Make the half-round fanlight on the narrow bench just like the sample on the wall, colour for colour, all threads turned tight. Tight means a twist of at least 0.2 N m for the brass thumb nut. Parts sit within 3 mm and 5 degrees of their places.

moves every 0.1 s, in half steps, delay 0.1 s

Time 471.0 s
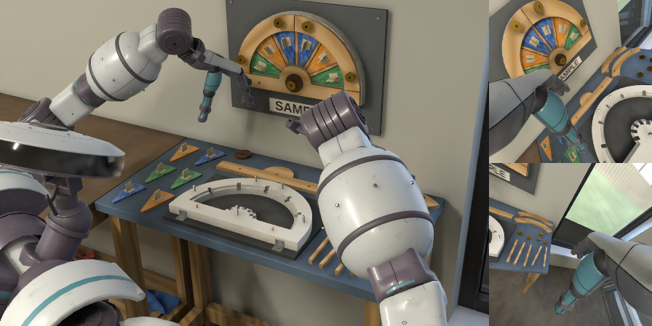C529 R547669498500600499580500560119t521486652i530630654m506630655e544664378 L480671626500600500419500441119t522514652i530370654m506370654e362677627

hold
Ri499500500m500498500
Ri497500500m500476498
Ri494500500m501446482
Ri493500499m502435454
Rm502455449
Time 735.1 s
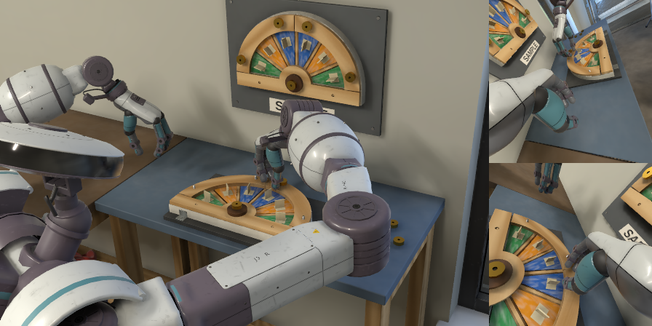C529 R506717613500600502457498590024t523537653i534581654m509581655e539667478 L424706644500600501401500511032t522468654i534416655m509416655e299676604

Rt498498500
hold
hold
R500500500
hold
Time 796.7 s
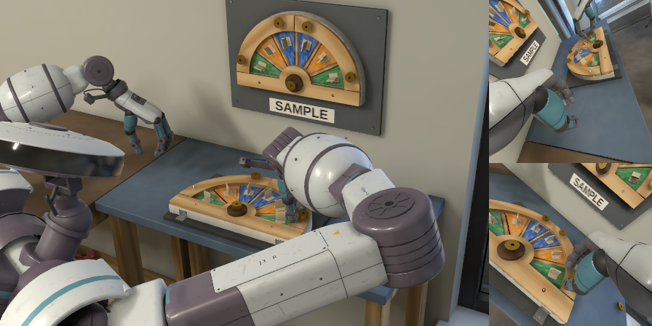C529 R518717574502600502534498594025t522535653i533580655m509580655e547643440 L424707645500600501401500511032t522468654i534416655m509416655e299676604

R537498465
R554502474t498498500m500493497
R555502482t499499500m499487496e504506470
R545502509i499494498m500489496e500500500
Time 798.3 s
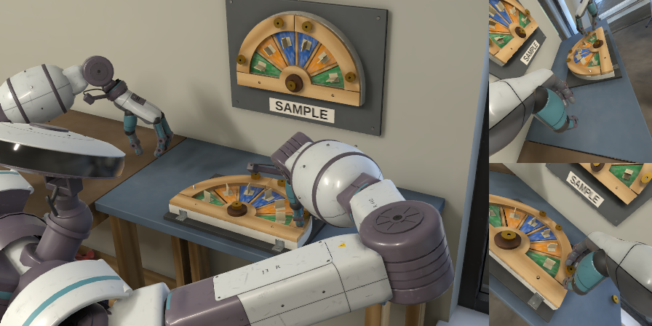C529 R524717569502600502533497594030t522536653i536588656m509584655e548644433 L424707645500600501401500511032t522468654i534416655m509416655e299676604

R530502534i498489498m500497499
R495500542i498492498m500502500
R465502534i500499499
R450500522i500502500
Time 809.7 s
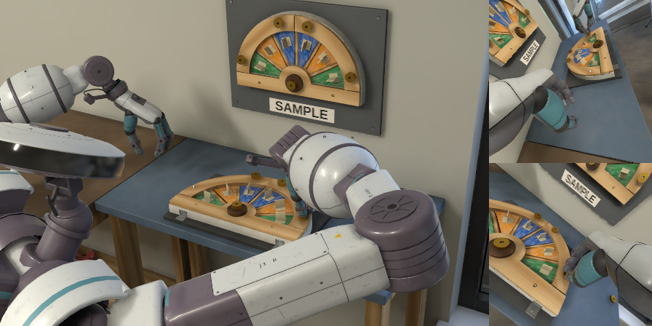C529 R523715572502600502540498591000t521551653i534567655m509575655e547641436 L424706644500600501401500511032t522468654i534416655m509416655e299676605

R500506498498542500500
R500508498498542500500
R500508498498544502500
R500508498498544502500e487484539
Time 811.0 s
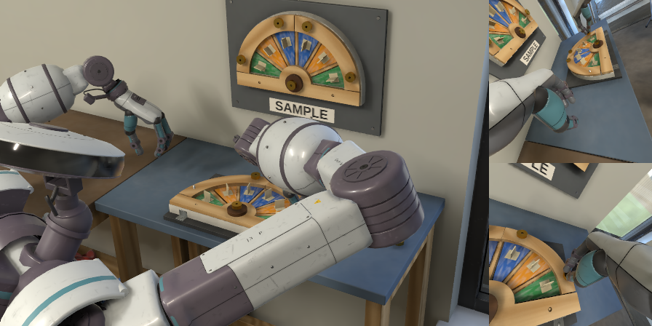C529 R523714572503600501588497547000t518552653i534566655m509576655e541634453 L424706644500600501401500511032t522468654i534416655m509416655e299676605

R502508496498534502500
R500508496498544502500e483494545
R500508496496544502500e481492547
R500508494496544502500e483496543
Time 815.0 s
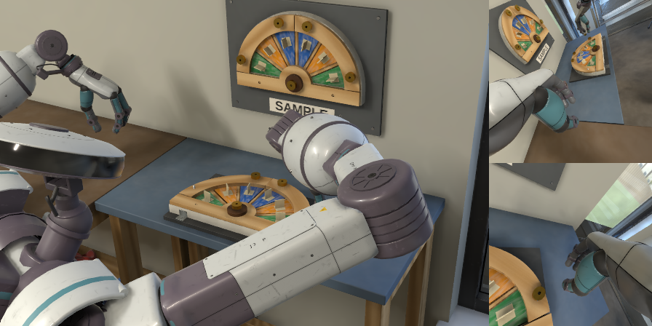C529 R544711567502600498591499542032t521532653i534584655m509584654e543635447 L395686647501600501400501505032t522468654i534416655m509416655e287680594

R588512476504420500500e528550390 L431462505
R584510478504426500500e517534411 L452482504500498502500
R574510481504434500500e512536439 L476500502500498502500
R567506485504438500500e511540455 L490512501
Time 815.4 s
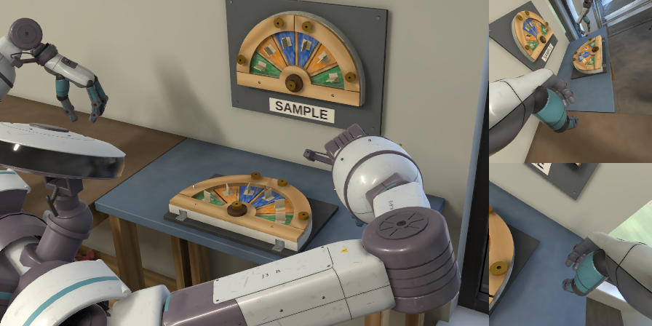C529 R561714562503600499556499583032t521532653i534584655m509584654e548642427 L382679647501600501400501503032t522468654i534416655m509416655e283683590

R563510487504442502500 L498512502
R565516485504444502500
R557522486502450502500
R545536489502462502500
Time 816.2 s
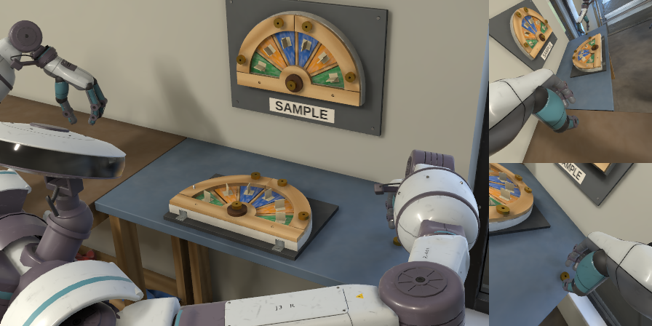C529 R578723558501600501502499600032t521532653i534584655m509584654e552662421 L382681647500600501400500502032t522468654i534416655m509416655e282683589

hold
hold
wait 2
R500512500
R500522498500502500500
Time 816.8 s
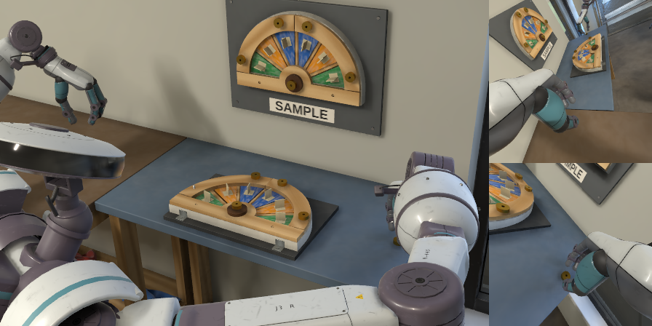C529 R578724558501600501503499600032t521532653i534584655m509584654e552663421 L382681647500600501400500502032t522468654i534416655m509416655e282683589

R500524498
R500516500
R500514500
R500512500
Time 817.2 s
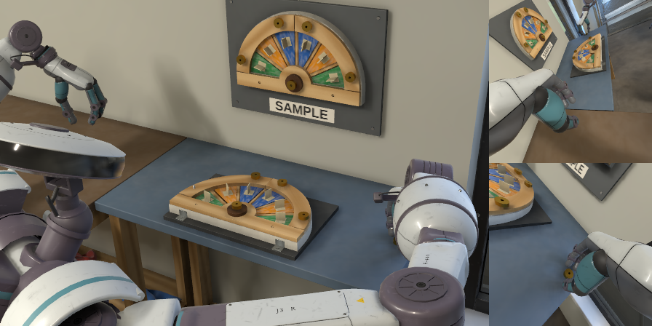C529 R578728558501600501503499600032t521532653i534584655m509584654e552665421 L382681647500600501400500502032t522468654i534416655m509416655e282683589

hold
hold
R500504500t500505500i500495500m500497500
Rt500507500i500494500m500495500
Ri500494500
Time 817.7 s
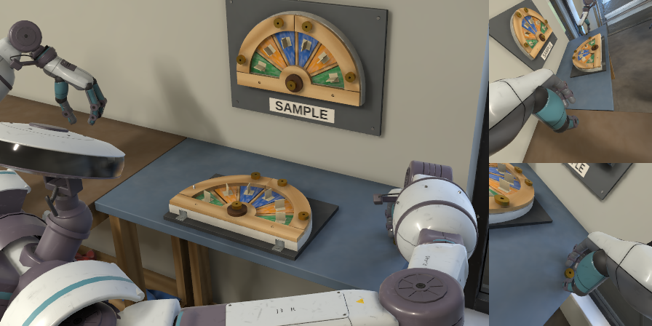C529 R578729558501600501503499600031t522532654i534583655m509583654e552665421 L382681647500600501400500502032t522468654i534416655m509416655e282683589

Rt500507499i500494499m500495500
Rt500506499i500494499m500495500
Rt500501500i500499500m500495500
Rt500503499i499499500m500500499
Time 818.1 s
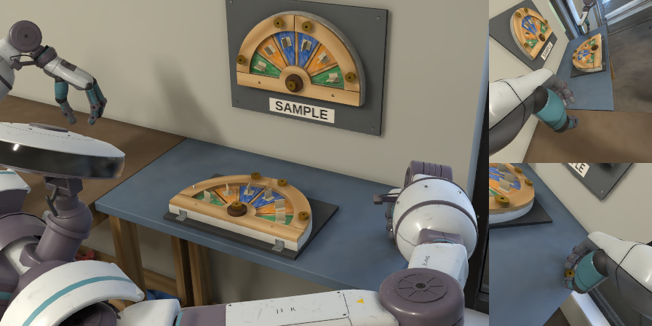C529 R578729558501600501503499600019t521537654i534576655m509577655e552665421 L382681647500600501400500502032t522468654i534416655m509416655e282683589

Rt501508498i499497499m500499499
Rt501513496i499494498m500497498
Rm500495498
Rt501512497i499494498
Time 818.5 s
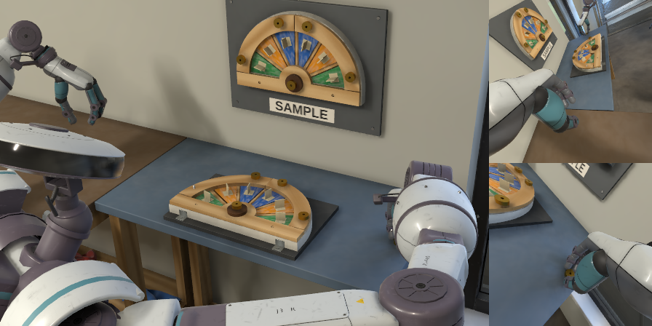C529 R578729558501600501503499600017t521539653i534576655m509577654e552665421 L382681647500600501400500502032t522468654i534416655m509416655e282683589

hold
hold
R498480502
R494454504
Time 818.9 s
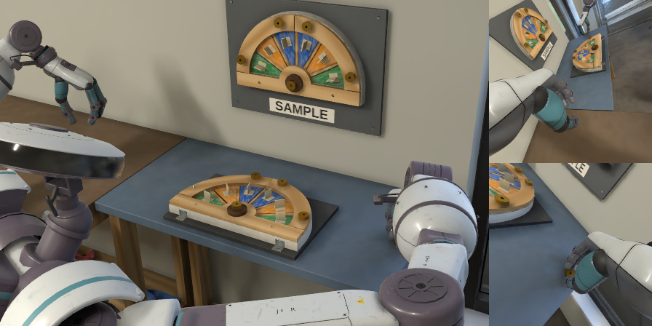C529 R578729558501600501503499600017t521539653i534575654m509577654e552665421 L382681647500600501400500502032t522468654i534416655m509416655e282683589

R471430514502498500500e496464502
R444426524500496500500
R417442538500494500500
R400468545500494500500e496470532
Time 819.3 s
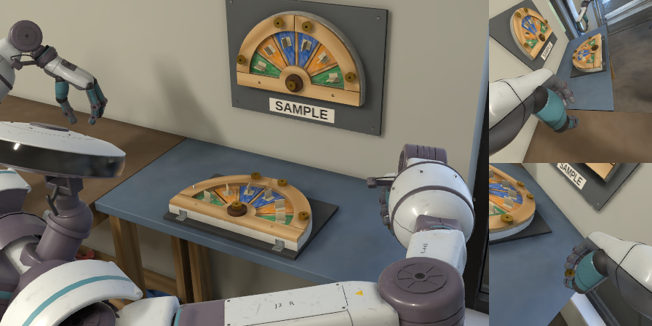C529 R572717561501600502502498600017t521539653i534575654m509577654e551659422 L382681647500600501400500502032t522468654i534416655m509416655e282683589

R392486550500494500500e495474540
R392490550500494500500e493472540
R390494548500492500500e493478548
R390492548500492500500e492482550
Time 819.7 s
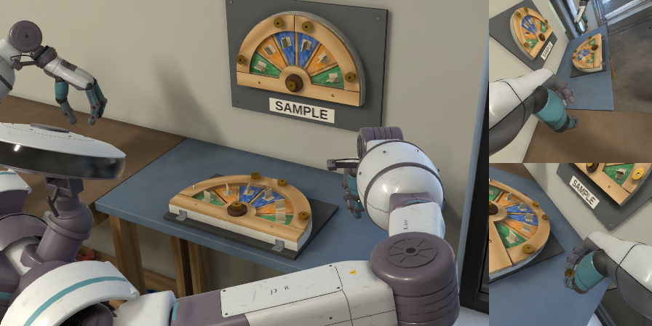C529 R551713571501600501498499600017t521539653i534575654m509577654e550654429 L382681648500600501400500502032t522468654i534416655m509416655e282683589

R390494548500492502500e490482553
R392494550500494502500e488480555
R392494550500494502500e486480559
R390494550502494500500e483482563
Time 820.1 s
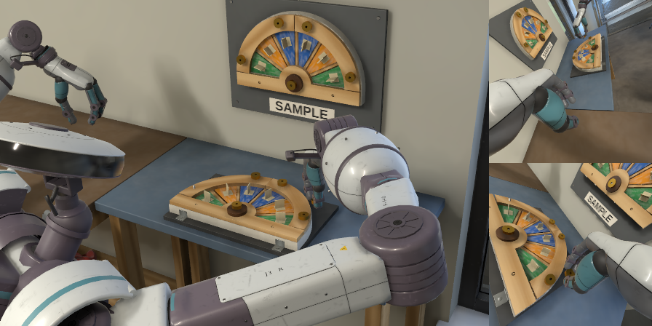C529 R529711580501600501493499600017t521539653i534575654m509577654e548649441 L382681647500600501400500502032t522468654i534416655m509416655e282683589

R390492548502492500500e479478567
R390496548500492500500e477480567
R392492550500494502500e473480572
R392492550500494502500e471482572
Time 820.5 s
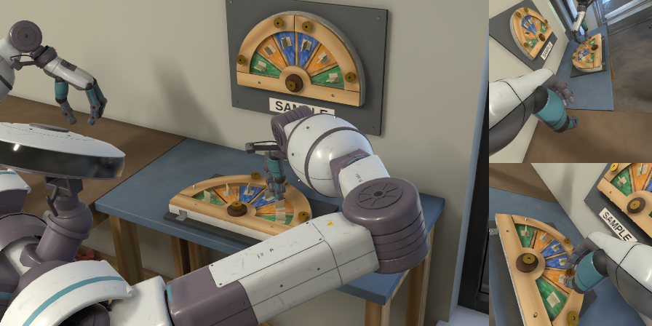C529 R507710591501600502488499599017t521539653i534575654m509577654e544645454 L382681647500600501400500502032t522468654i534416655m509416655e282683589

R392492548502494500500e467482574
R392494548502492500500e462482575
R392496548500492500500
R394492548500494500500
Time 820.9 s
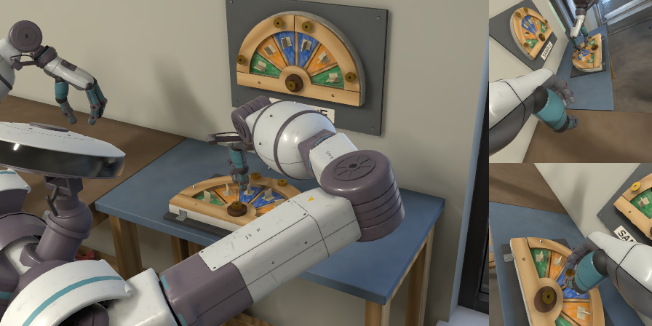C529 R484709601500600502483498599017t521539653i534575654m509577654e537641470 L382681647500600501400500502032t522468654i534416655m509416655e282683589

R398498547502494500500e455490573
R405500543502494500500
R423510535
R442520526500496500500
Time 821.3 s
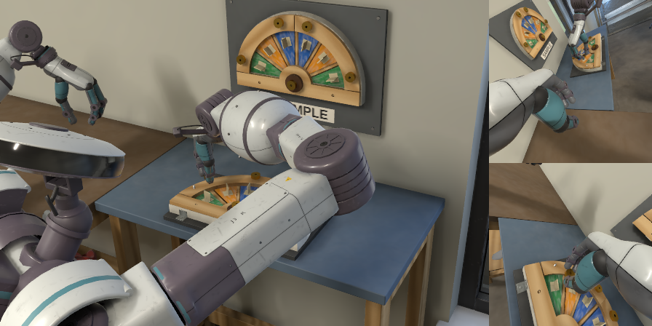C529 R463708611500600502479498598017t521539653i534575654m509577654e528639485 L382681648500600501400500502032t522468654i534416655m509416655e282683589

R469526514
R488524505
R498514500e500504502
Re498494500
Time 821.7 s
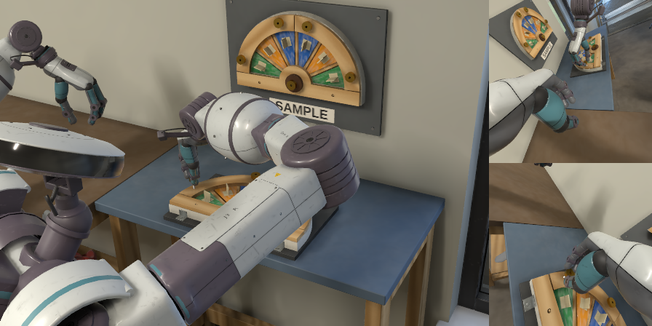C529 R455713614500600501477499597017t521539653i534575654m509577654e524641492 L382681648500600501400500502032t522468654i534416655m509416655e282683589

R500500500502500500500
hold
hold
hold
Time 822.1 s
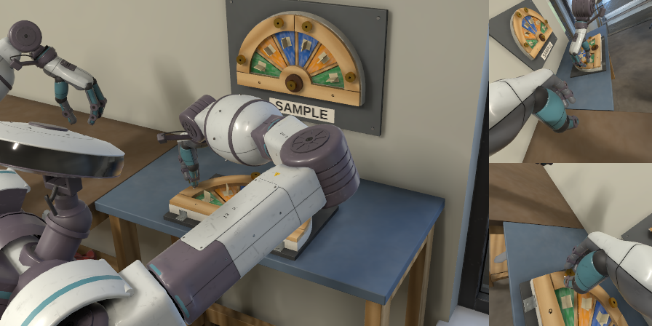C529 R455714614500600502477498597017t521539653i534575654m509577654e524641492 L382681647500600501400500502032t522468654i534416655m509416655e282683589

hold
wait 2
R500498498t502511497m499494498
hold
hold
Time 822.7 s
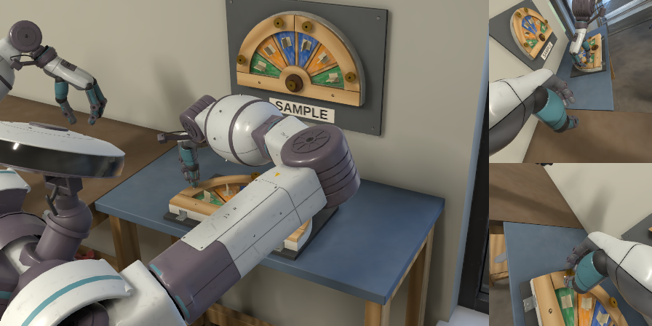C529 R455714614500600502477498597016t521539653i534575654m509577654e524641492 L382681648500600501400500502032t522468654i534416655m509416655e282683589

hold
hold
R500504502498500500500
R500506502
R500506502
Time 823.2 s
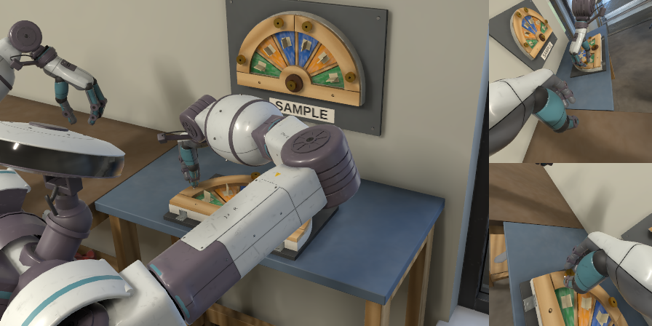C529 R455714614500600502477498597016t522539653i534575654m508577654e524641492 L382681647500600501400500502032t522468654i534416655m509416655e282683589

R500504500
R500506500
R500508500
R500508500
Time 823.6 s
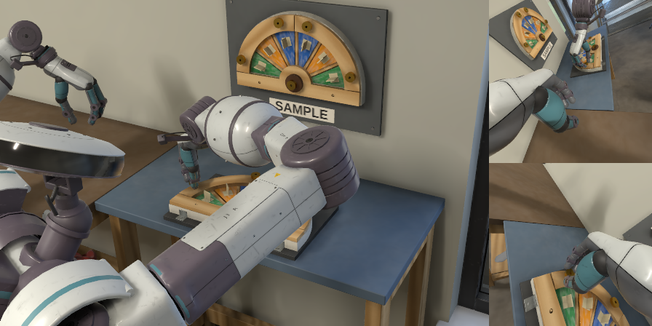C529 R455715614500600501477499597016t522539653i534575654m508577654e524642492 L382681647500600501400500502032t522468654i534416655m509416655e282683589

R500508500
R500508500
R500508500
R500508500
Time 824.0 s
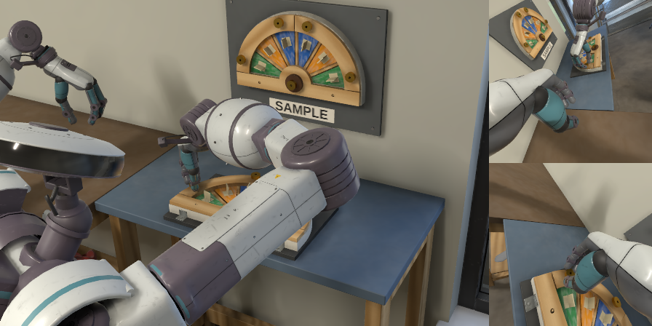C529 R455716614500600501477499597016t522539653i534575654m508576654e524643493 L382681647500600501400500502032t522468654i534416655m509416655e282683589

R500500500
hold
hold
hold
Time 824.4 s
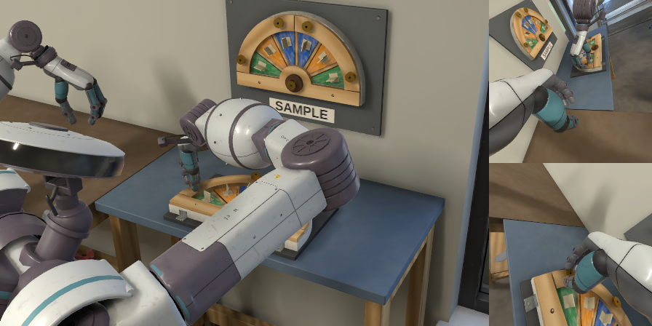C529 R455716614500600501477499597016t522539653i534575654m508576654e524643493 L382681647500600501400500502032t522468654i534416655m509416655e282683589

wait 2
R500502500500520500500
R500504500500540500500
R500504500500552500500
R500506500500554500500e466460520
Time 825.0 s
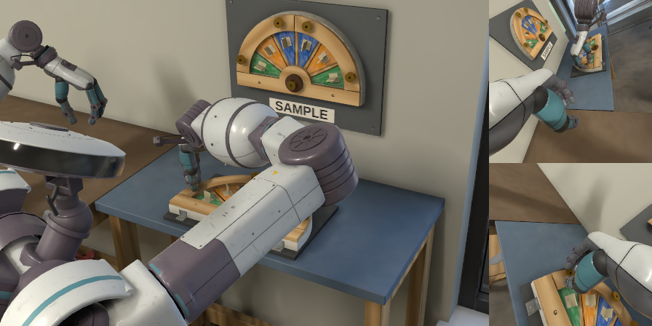C529 R455716614500600502490498600016t522539653i534575654m508576654e523639493 L382681647500600501400500502032t522468654i534416655m509416655e282683589

R500506500500556500500
R500506500500554500500t501508498i499495499m500497499e470488528
R500506500498536498500t500503500i500498500m500499500
Rt500499500i500501500m500501500
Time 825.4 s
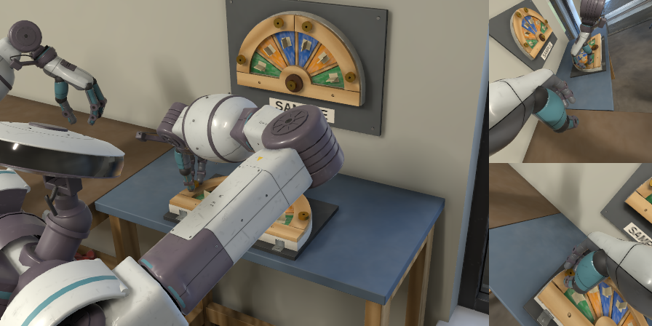C529 R455717614500600502524498597016t522540653i534575654m508576654e517634497 L382681647500600501400500502032t522468654i534416655m509416655e282683589

hold
Rt501499500i500501500m500501500
R502502500500500500500i500501500m500501500
Rt500498500i500502500m500502500
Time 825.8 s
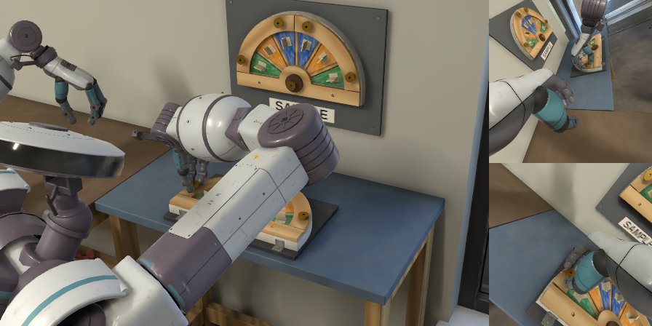C529 R455717614501600502534498594020t521538653i534577655m508578654e515634499 L382681647500600501400500502032t522468654i534416655m509416655e282683589

Rt500498500
hold
Ri499502500
R498500500
R491500507m501501500e499514508
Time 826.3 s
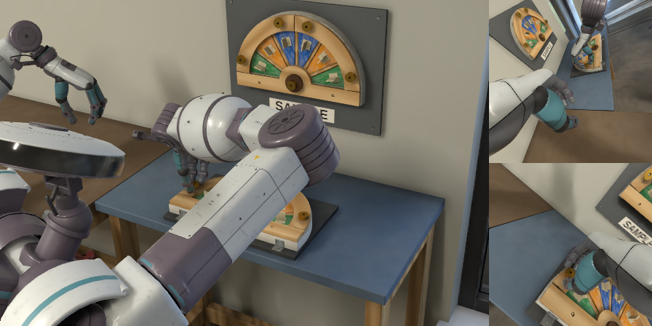C529 R455717614501600502534498594024t522536653i534580655m508580654e515634499 L382681647500600501400500502032t522468654i534416655m509416655e282683589

R485498515e499526514
R482500521500500498500e497530518
R483498517e497532518
R481500491e510534505
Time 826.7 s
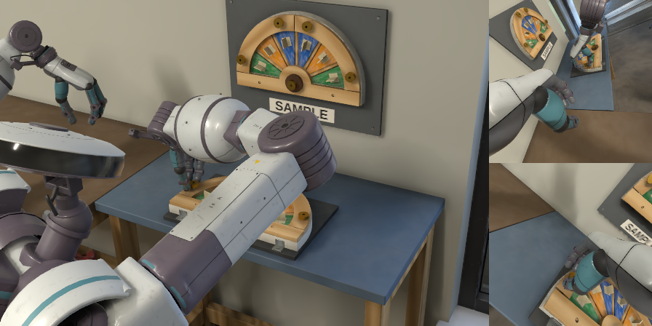C529 R452717617502600502534498594025t522535653i533581655m509581654e515638501 L382681647500600501400500502032t522468654i534416655m509416655e282683589

R483500465e523532490
R505500460e530524478
R532500468e532510468
R552502476m498489498
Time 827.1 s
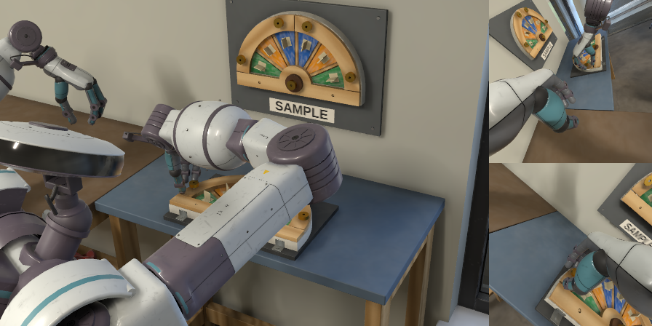C529 R451716613502600503534497594031t522535653i533581655m511591657e518644500 L382681648500600501400500502032t522468654i534416655m509416655e282683589

R553500482m498486497
R546502507i498492498m499488496
R528502534i498488498m500498499
R493500542i499492498m500503501e478500526
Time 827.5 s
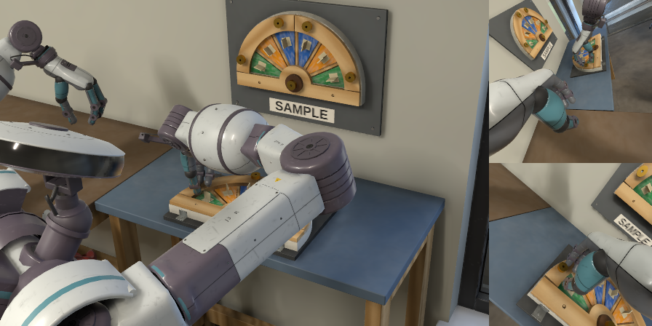C529 R461717612502600502534498594024t522535653i534582655m508577653e523646495 L382681647500600501400500502032t522468654i534416655m509416655e282683589

R465500534i500499500e472498532
R450500520i500502501e475518534
R447502510i500502501e484544533 Le504504502
R457500489t508508499i500501500e501558516
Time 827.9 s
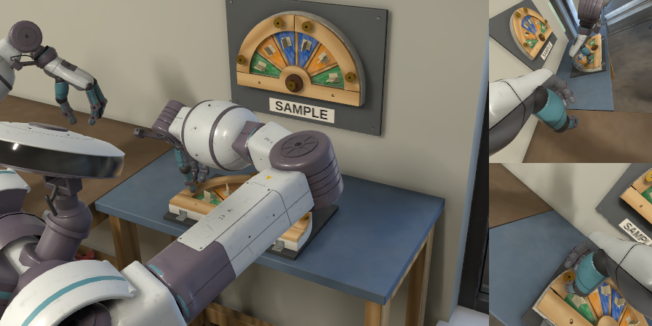C529 R454717617502600501534498594031t517529654i533580655m508580655e519648501 L382681647500600501400500502032t522468654i534416655m509416655e282683589

R474502466t505507499e516548495
R507502458t501502500
R537498467t499499500m500497499
R552502472m500491497
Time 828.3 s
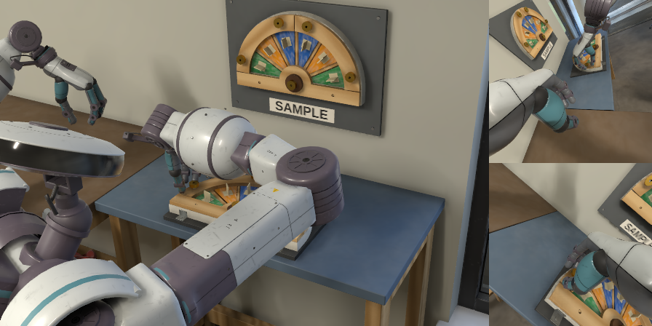C529 R451716613502600503534497594029t523536653i533580655m509591657e521656501 L382681648500600501400500502032t522468654i534416655m509416655e282683589

R553502482m500487496
R545502509t499500500m500490497
R528502534i498487498m500498500e491502511
R493500542m500502501e476496528
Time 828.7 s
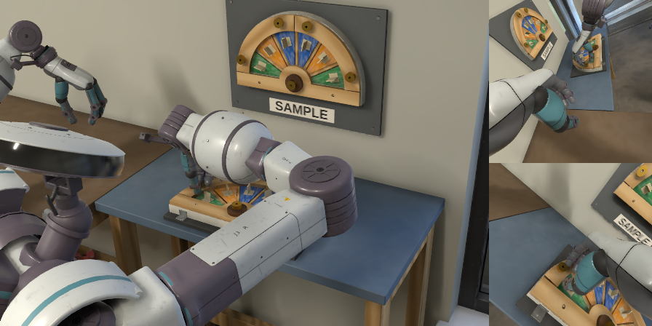C529 R461717612502600502534498594024t522535653i534582655m509577653e526658495 L382681647500600501400500502032t522468654i534416655m509416655e283683589

R465500534i500499500m500503501e472494532
R450500520i500502500e469496534
R447500510t506503500m500501500e474498528
R455500489t509508499e487494513
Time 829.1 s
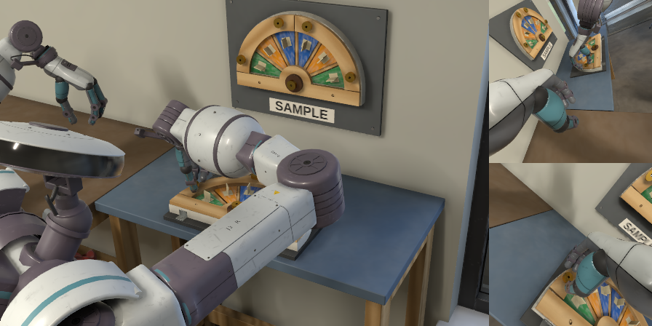C529 R455717617502600501534498594032t515528654i533580654m509580654e521657501 L382681647500600501400500502032t522468654i534416655m509416655e283683589

R470502466t507509499
R507500458t501502500
R535498466t499500500
R554502474t498499500m499491498
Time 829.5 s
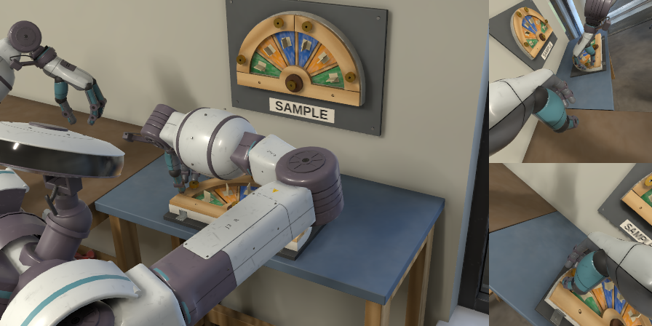C529 R451716613502600503534497594029t523536653i533580654m510591657e521656501 L381681648500600501400500502032t522468654i534416655m509416655e282684589

R553502482m498487497e529504466
R546502507t499499500i498492499m499490497e513498483
R526500534i498488498m500499499
R493500542m500502501
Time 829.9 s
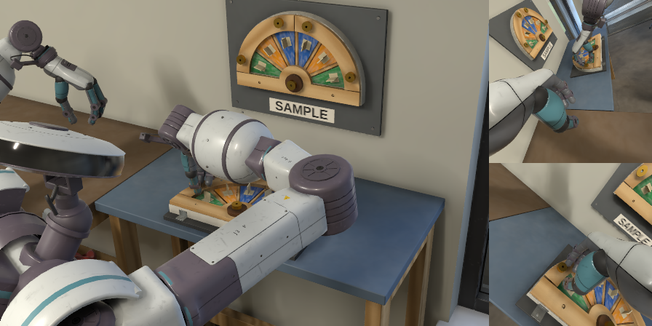C529 R461717612502600502534497594024t522536653i534582655m509578653e526657495 L382681647500600501400500502032t522468654i534416655m509416655e283683589

R465502534i500499500m500503501
R450502520i500502500
R449500516t505503500
R465498511t508508500
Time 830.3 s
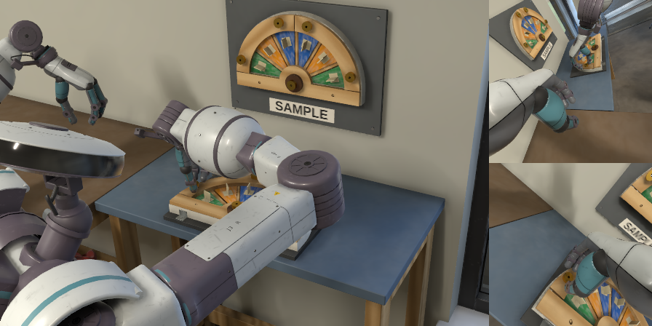C529 R455717617502600501534498594032t516528654i533580654m509580654e521658501 L382681647500600501400500502032t522468654i534416655m509416655e283683589

R485500507t506510499e491492507
Rt502503499
Rt499500500
hold
